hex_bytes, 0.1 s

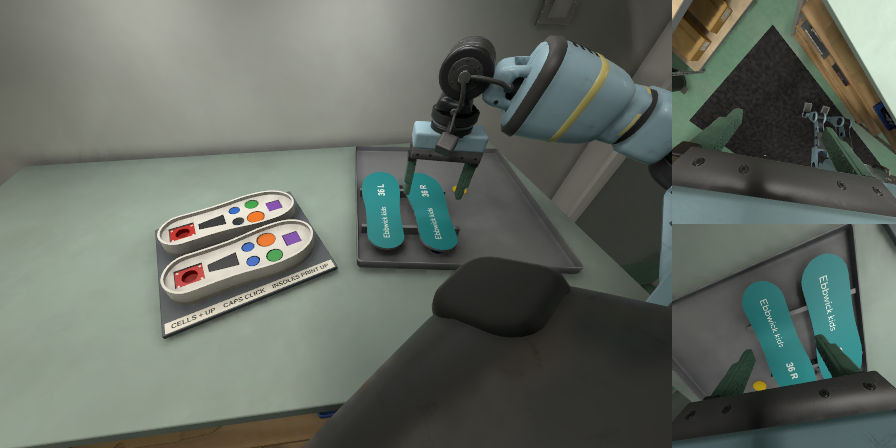R 184 328 438, 0 100 -1, -99 0 16, 84. L -514 102 -226, 0 100 0, 75 0 66, 110. Base. Head -41 44. Camera 422, 0 69 72, 100 0 0

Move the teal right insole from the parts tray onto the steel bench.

7F27D18177FE7FE79D3B8800800800800800800000800800800800800
